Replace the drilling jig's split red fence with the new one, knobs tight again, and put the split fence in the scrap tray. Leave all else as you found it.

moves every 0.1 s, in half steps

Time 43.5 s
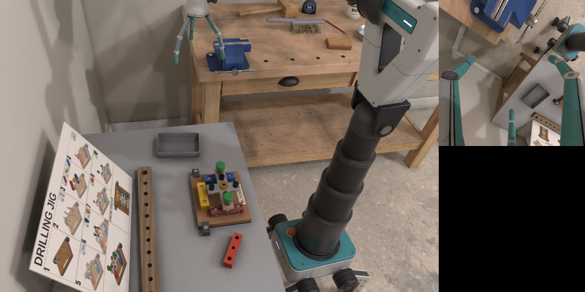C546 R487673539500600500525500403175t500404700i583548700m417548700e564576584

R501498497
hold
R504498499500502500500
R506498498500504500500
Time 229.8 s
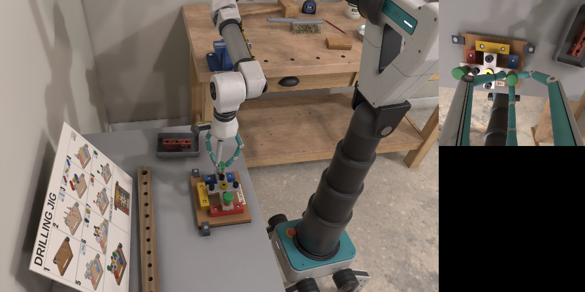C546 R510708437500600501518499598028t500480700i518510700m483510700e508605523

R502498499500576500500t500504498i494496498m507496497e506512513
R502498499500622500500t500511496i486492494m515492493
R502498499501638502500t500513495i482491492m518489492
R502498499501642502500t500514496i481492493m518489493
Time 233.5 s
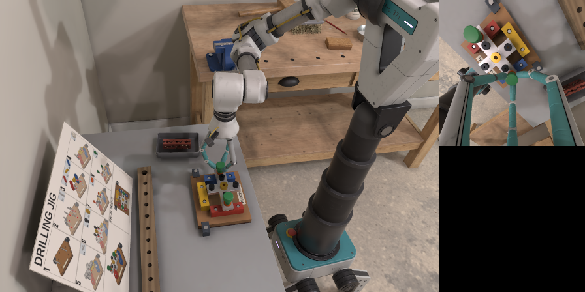C546 R510708437500600500448500585023t500481698i517507699m487510699e532650524

R502494499t500499500i501500500m499500500
R501482497t500499500i501501500m499501500
R501464497t500499500i501501500m498501500
R503434497t500498500i501502500m498501500
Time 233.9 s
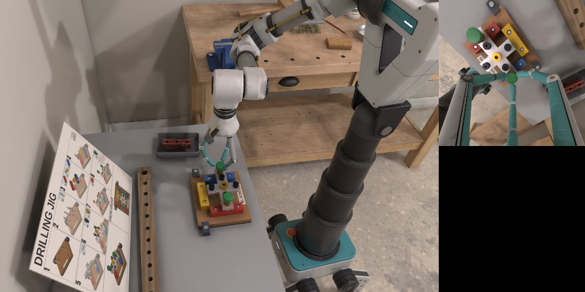C546 R510705437500600500448500586028t500479698i519508699m485512699e531649524

R504414499t500496500i503503500m495502500e465458502
R503408497i503503500m494502500e449432510
R502416499t500497501i502503500m495501500e445420513
R502438499m497500500e458434513
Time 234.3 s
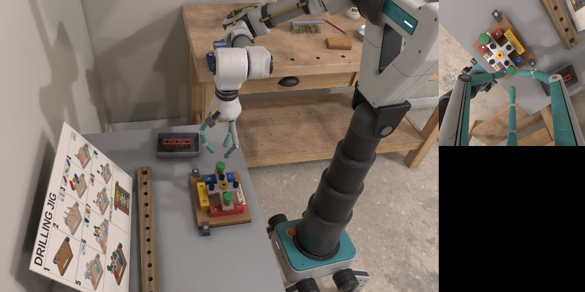C546 R510689437500600500448500586038t500475699i522512699m479514699e524640525

R504458499e474454510
Re487476506
hold
hold
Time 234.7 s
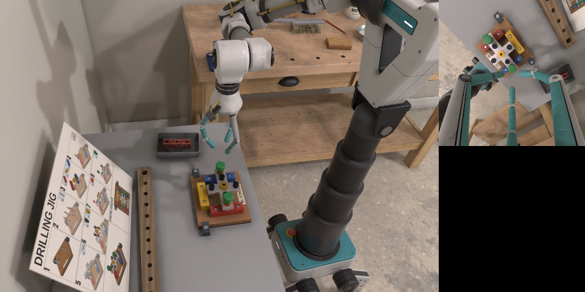C546 R510686437500600500448500586038t500474700i522512699m478513699e520634525

hold
hold
R502498499
hold
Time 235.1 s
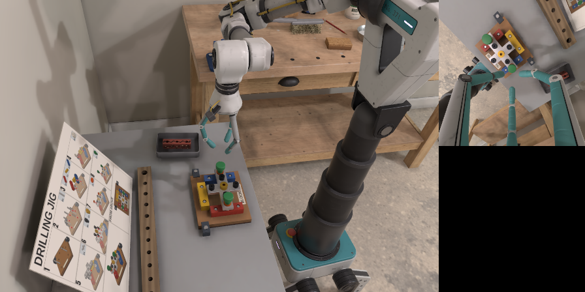C546 R510686437500600500448500586038t500474700i522512699m478513699e520634525

hold
hold
hold
hold
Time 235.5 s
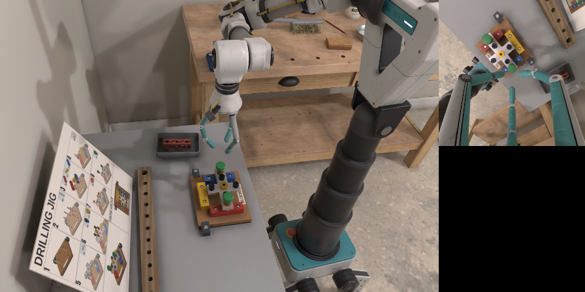C546 R510686437500600500448500586038t500474700i522512699m478513699e520634525

done
